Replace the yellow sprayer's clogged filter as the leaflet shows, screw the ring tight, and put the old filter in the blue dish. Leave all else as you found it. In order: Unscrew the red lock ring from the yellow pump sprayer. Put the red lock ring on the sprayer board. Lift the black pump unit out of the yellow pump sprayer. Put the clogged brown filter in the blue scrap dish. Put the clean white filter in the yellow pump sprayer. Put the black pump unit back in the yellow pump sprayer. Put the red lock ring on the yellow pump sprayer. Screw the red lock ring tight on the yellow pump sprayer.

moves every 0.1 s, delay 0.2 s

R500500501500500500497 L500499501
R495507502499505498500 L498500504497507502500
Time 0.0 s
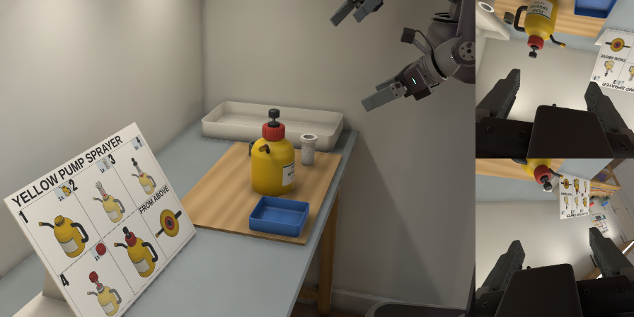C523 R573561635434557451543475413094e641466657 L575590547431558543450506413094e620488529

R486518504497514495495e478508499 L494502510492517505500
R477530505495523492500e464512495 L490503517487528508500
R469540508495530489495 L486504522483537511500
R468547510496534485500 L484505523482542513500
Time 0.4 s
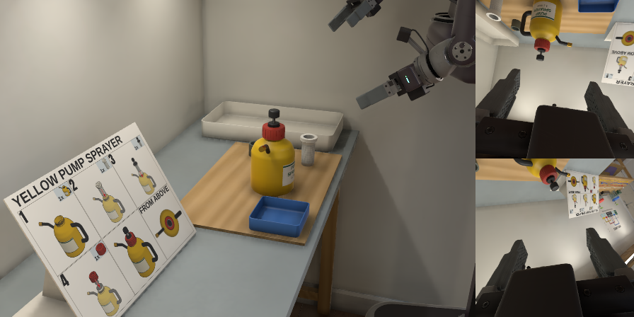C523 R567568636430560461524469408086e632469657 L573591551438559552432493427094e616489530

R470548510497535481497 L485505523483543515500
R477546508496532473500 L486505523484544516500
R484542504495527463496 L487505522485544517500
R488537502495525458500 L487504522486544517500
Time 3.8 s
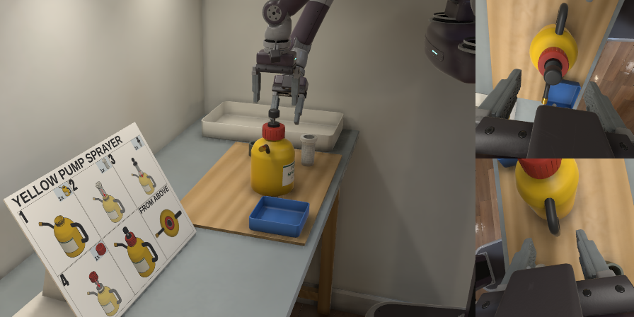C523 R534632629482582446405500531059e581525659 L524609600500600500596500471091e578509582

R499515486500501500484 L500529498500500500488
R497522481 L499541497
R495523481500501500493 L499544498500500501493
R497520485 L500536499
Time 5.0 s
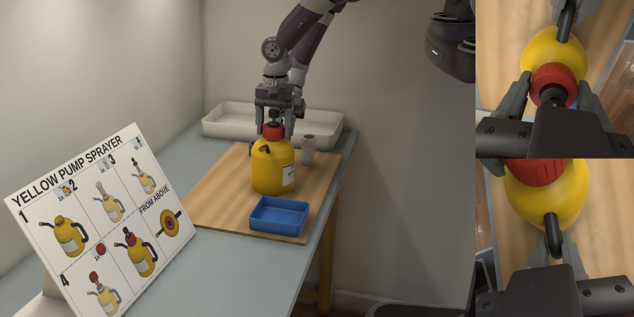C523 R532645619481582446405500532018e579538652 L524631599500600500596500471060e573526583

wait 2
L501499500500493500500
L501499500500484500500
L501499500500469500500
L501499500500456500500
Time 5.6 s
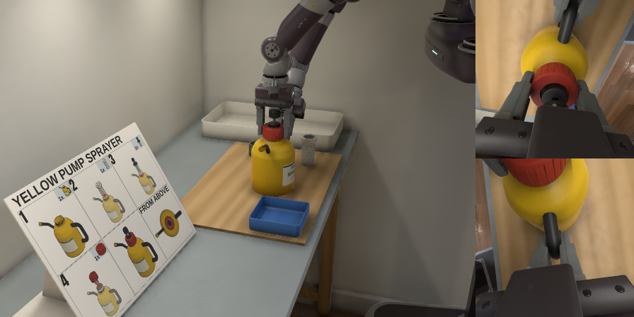C523 R532645619481582446405500532018e579538652 L524631599500600500597500478060e573526583

L501499500500449500500
L501499500499447500500
L501499500499447500500
L501499500500448500500
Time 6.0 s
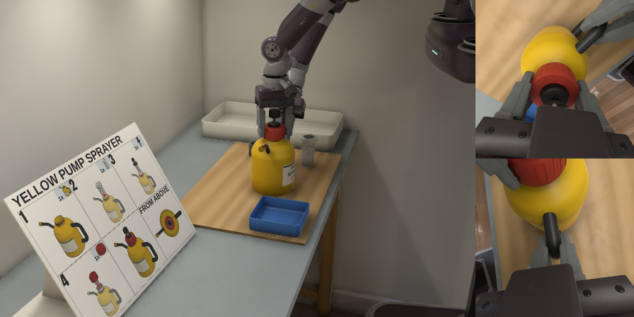C523 R532645619481582446405500533018e579538652 L524631599500600500591500541060e573526583

L501499500500448500500
L501499500499447500500
L501499500499447500500
L501499499499448500500
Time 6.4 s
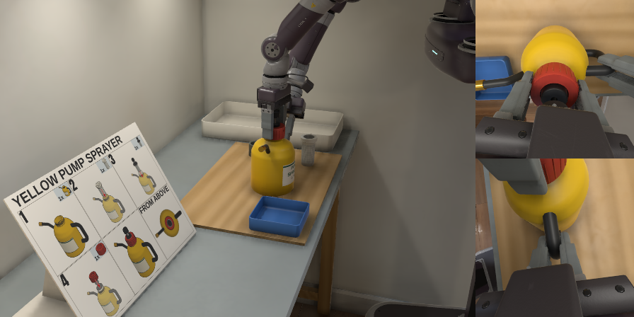C523 R532645619481582446405500533018e579538652 L524631599500600500535500593060e573525583

L501499499499448500500
L501499499499447500500
L501499499499447500500
L501499499499448500500
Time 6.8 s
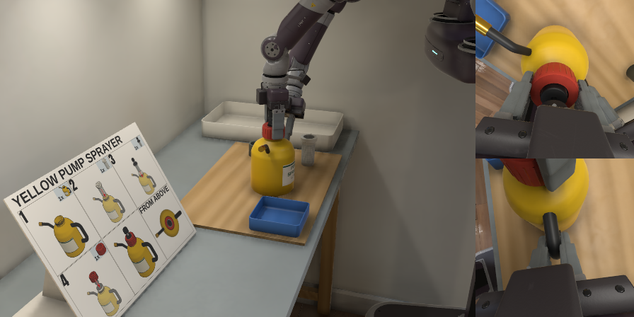C523 R532645619481582446406500533018e579538652 L524630599500600500459500591060e573525583

L501499499499448500500
L501499499499447500500
L501499499499447500500
L501499499499448499500
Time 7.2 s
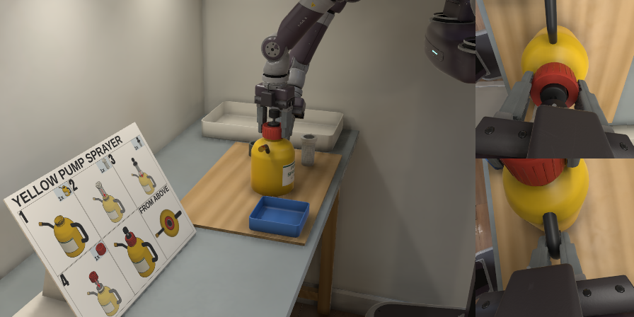C523 R532645619481582446406500533018e579538652 L524630599500600500407499536060e573525583

L501499499499448499500
L502499499500447500500
L502499499500447500500
L502499499500451499510
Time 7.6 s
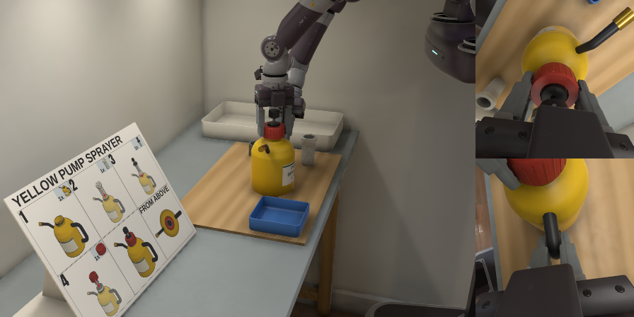C523 R532645619482582446405500533018e579538652 L524630599500600500408500460060e573524584

L501499499500469499500
L501499500
hold
hold
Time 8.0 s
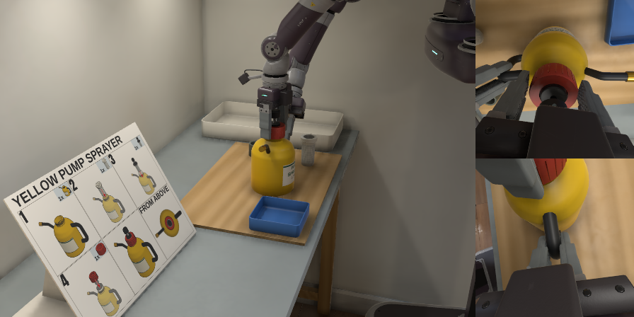C523 R532645619482582446405500532018e579538652 L524630599500600500445500417070e572525583

hold
hold
L501499500500523501500
L501499500500545501500
L502499500500554500500
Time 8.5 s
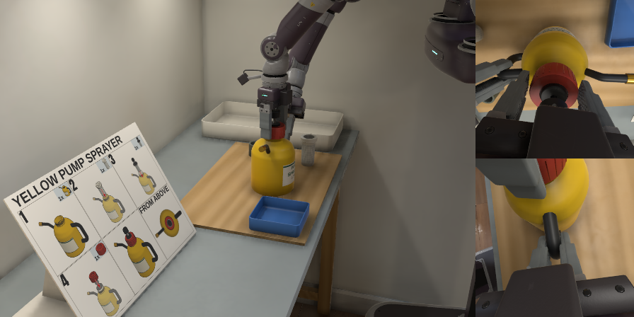C523 R532645619482582446405500532018e579538652 L524630599500600500441500419070e572525583

L502499500501555500500
L501499500501556500500
L501499500500555500500
L501499500500555500500
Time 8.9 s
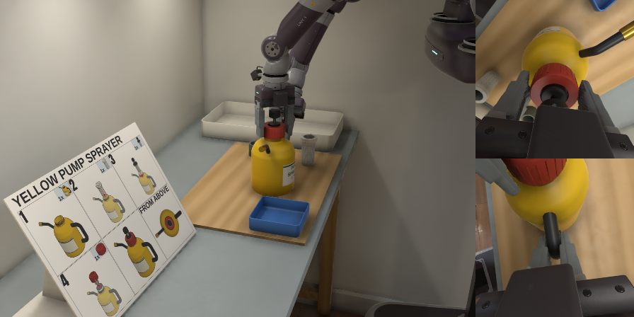C523 R532645619482582446405500532018e579538652 L524630599500600500401500486070e572524583

L502499500501555500500
L502499500501555500500
L501499500500555500500
L501499500500555500500
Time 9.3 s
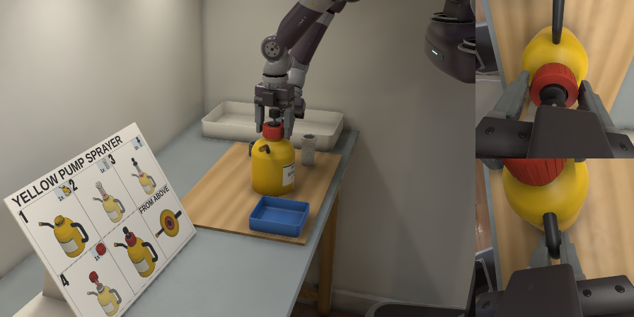C523 R532645619482582446405500532018e579538652 L524630599500600501422500562070e572524583

L502499500501555500500
L502499499501555500500
L501499499500555500500
L501499500500555500500
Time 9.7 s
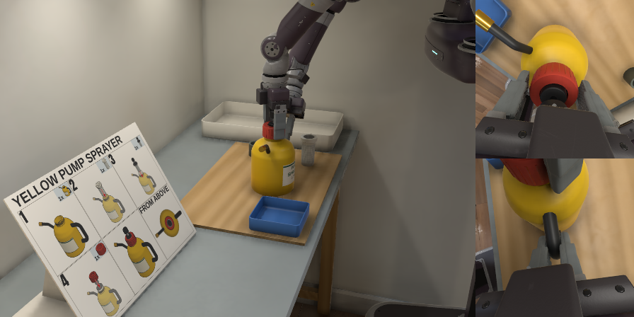C523 R532645619482582446405500532018e579538652 L524630599501600501492499600070e572524583

L501499500500556500500
L501499500501556500500
L501499500501555500500
L501499500500555501500
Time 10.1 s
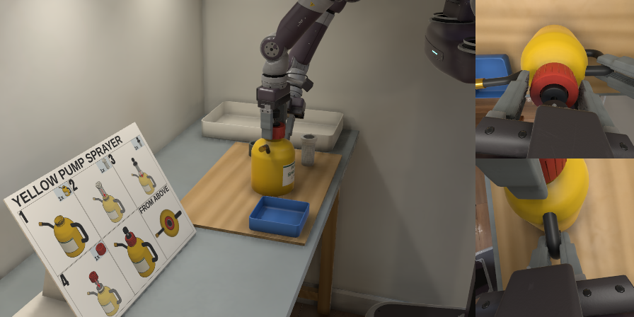C523 R532645619482582446405500532018e579538652 L524630599501600500568499573070e572525583

L502498500500555501500
L502498500501555500500
L501499500501555500500
L500500499500555500500
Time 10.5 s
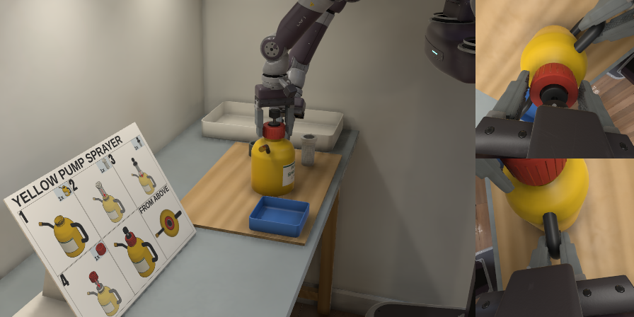C523 R532645619482582446405500532018e579538652 L524630599501600500600499501070e572524584

L501499500500555501500
L501499500501555501500
L501499500501555500500
L501499500500555500500
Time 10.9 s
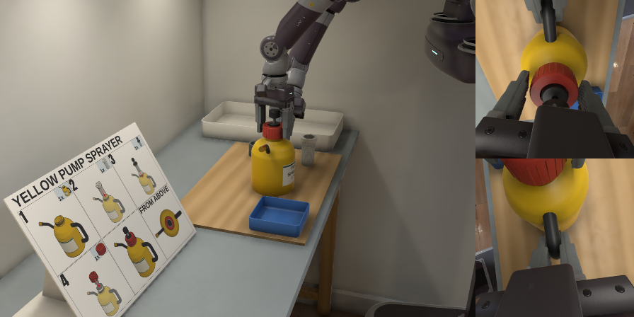C523 R532645619482582446405500532018e579538652 L524630599501600499569499427070e572524584

L501499500500551500500
L501499500501533500500
hold
Le506507499
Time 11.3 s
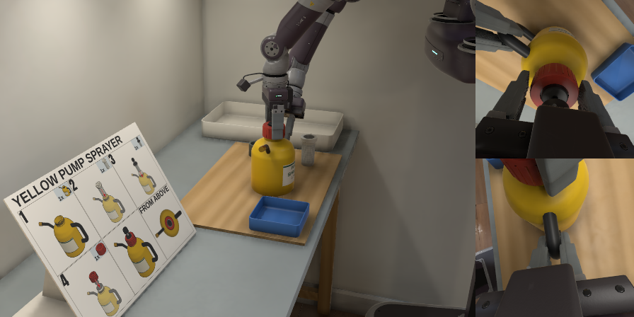C523 R532645619482582446405500532018e579538652 L524630599501600499500499400070e572524584

L502499499500500501478
Le503506500
L501499500
hold
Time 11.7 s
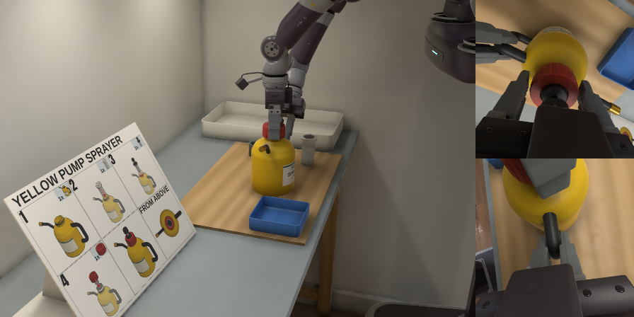C523 R532645619482582446405500532018e579538652 L524630599500600500495500400060e573525583

L501499500500499500500
hold
hold
L501499500500477500500
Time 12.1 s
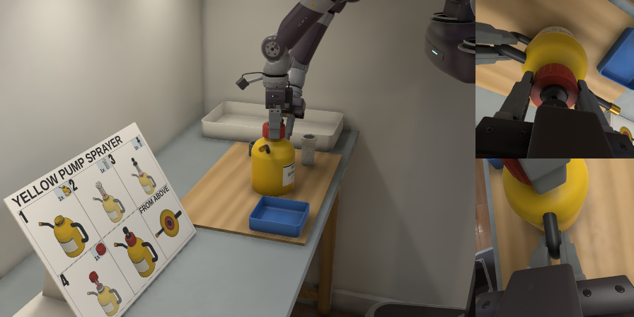C523 R532645619482582446405500532018e579538652 L524630599500600500496500400060e573525583

L501498500500455500500
L501498500500446500500
L501498500499445500500
L501498500499445500500
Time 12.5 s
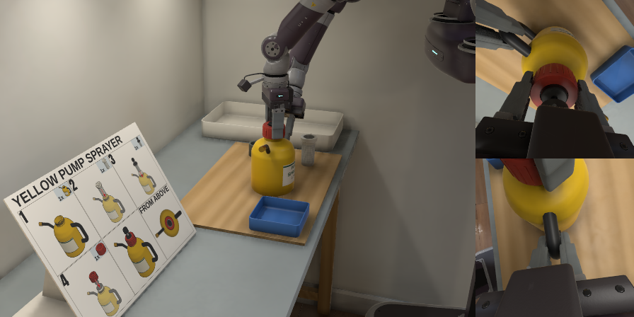C523 R532645619482582446405500532018e579538652 L524630599500600500537500407060e573525583

L501499499500445500500
L501499499500445500500
L501499499499445500500
L501499500499445499500
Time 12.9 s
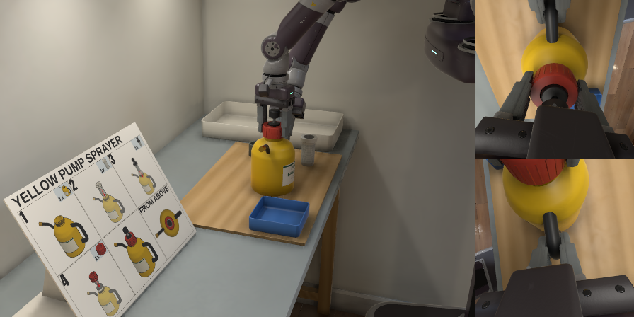C523 R532645619482582446405500532018e579538652 L524630599500600500593500464060e573525583

Re500500500 L502498499500445500500e501504499
L502499499500445500500
L502498499500444499500
L501499500500444499500
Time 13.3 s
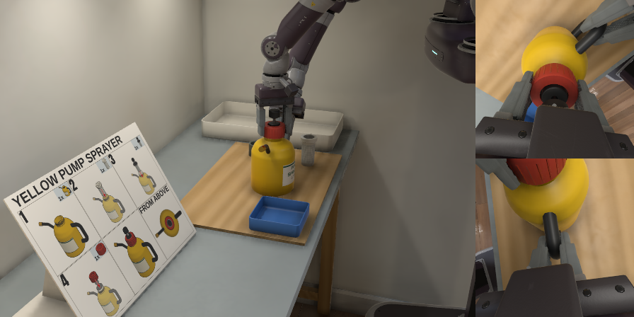C523 R532645619482582446405500532018e579538652 L524630599499600500590500543060e574525583

L501499500500445500500
L502499500500445500500
L502499500500445500500
L501499500500445500500
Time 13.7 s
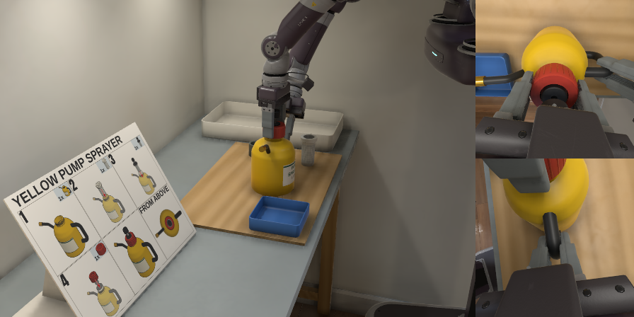C523 R532645619482582446405500532018e579538652 L524630599499600500530500595060e573525583

L502499500500445500500
L502499500500445500500
L502499500500445500500
L501499500500445500500
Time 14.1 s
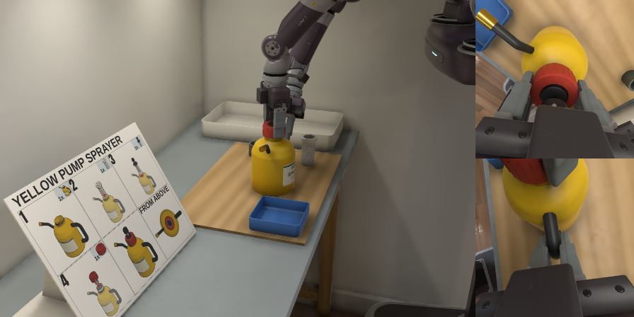C523 R532645619482582446405500532018e579538652 L524630599499600500450500587060e573524583

L501498500500444500500
L501498500500445500500
L501499500500445500500
L501499500500445500500
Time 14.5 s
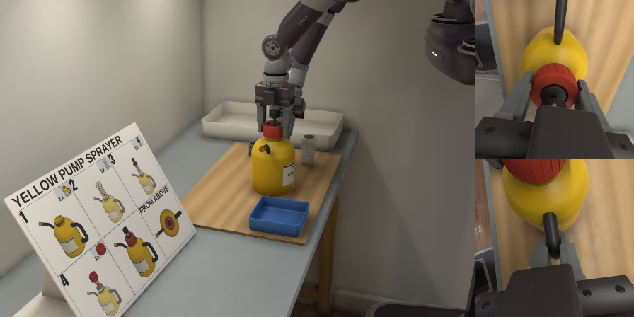C523 R532645619482582446405500532018e579538652 L524629599499600500403499523060e573524583

L501499500499445500500
L501498500499445500500
L501499500500449500510
L501499500500467500500
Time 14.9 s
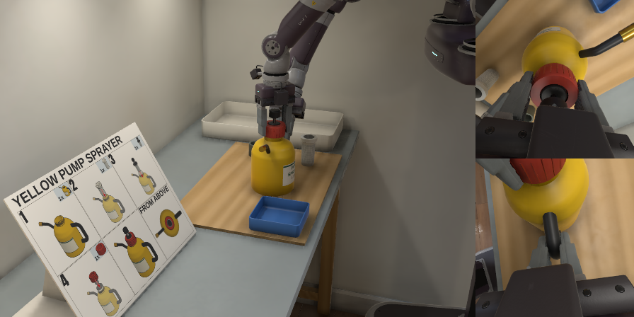C523 R532645619482582445405500533018e579538652 L524629599500600499417499445060e573524584

hold
hold
L502499500500500500500
hold
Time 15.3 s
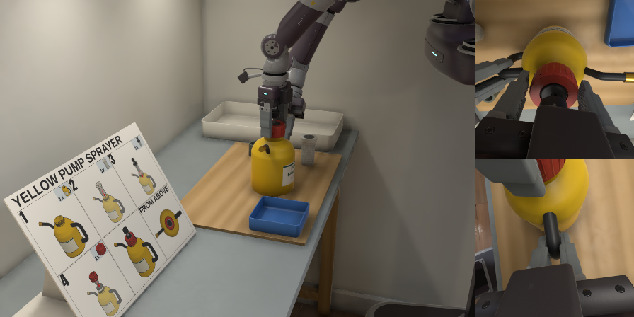C523 R532645619481582446405500532018e579538652 L524629599500600500444500417070e573524583

hold
L501499499500521500500
L501499499500542500500
L502499500500550500500
L502499500500550500500
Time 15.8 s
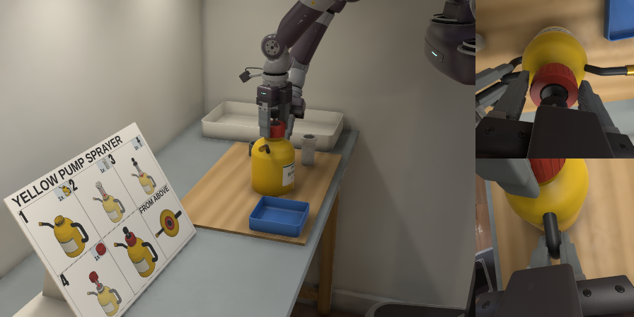C523 R532645619481582446405500533018e579538652 L524629599500600500423500437070e573524583

L501499500500551500500
L501499499500551500500
L501499499500550499500
L501499500501550499500
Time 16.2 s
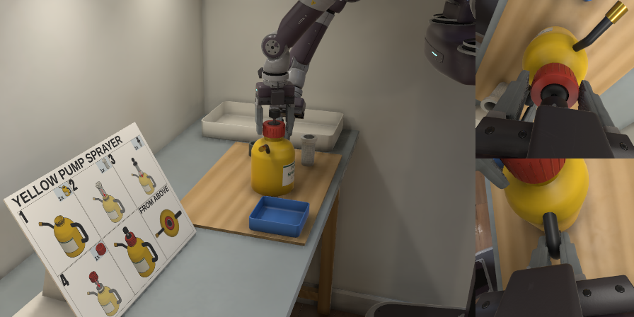C523 R532645619481582446405500533018e579538652 L524629599500600499400500506070e573524584

L501499500501550500500
L501499500500550500500
L501498500500550500500
L501499500500550500500
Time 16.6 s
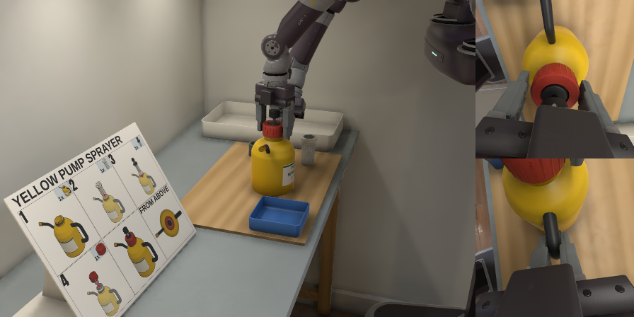C523 R532645619481582446405500533018e579538652 L524629599500600499431500572070e573524584

L501499500501550500500
L501499500500551500500
L501499499500550500500
L501499500500550500500
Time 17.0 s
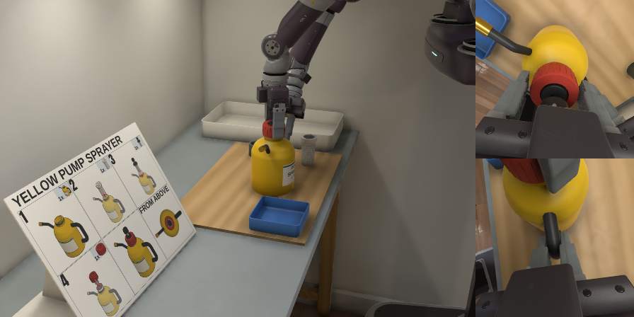C523 R532645619481582446405500533018e579538652 L524629599500600500499500600070e573524584

L502499500500550499500
L502499500500550499500
L501499499500550500500
L501499499500547500500
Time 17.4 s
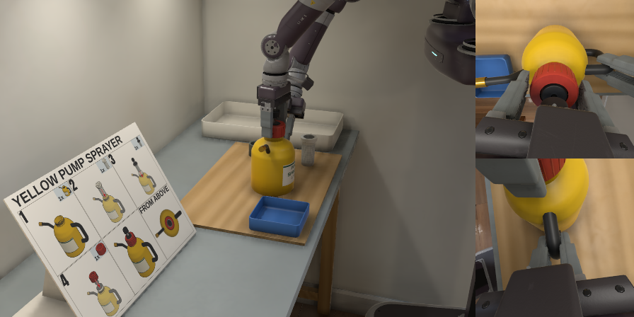C523 R532645619481582446405500533018e579538652 L524629599501600500567500574070e572524584

L501499500500530500500
hold
hold
L501499499500500500478
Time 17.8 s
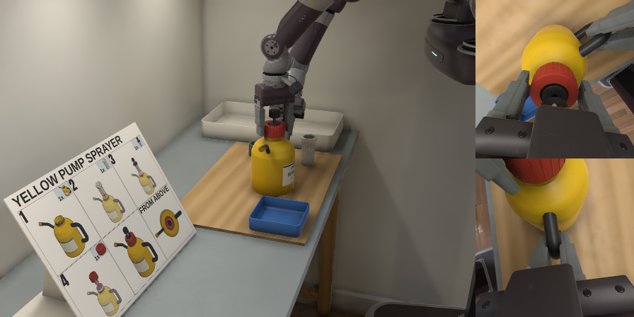C523 R532645619481582446405500533018e579538652 L524629599500600499593500537070e572524584

hold
hold
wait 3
L502499500500479500500
L502498500500458501500
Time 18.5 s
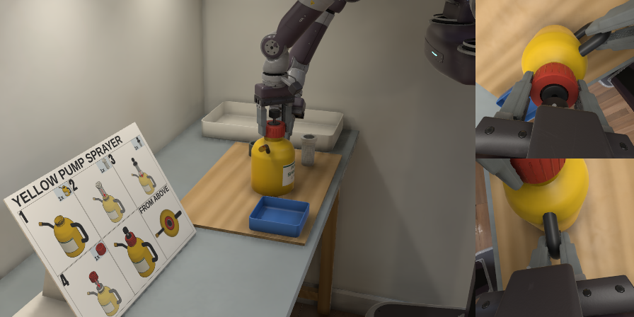C523 R532645619482582446405500532018e579538652 L524629599500600499593500537059e572524584

L501498500500449501500
L501498500500449500500
L501499499499449500500
L501498499499449501500
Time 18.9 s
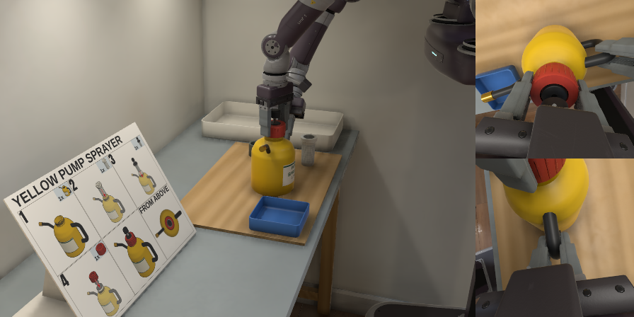C523 R532645619481582446405500532018e579538652 L524629599500600500557500582059e572523584

L501498499499449501500
L501498500499449500500
L501498500499449500500
L501498500499449500500
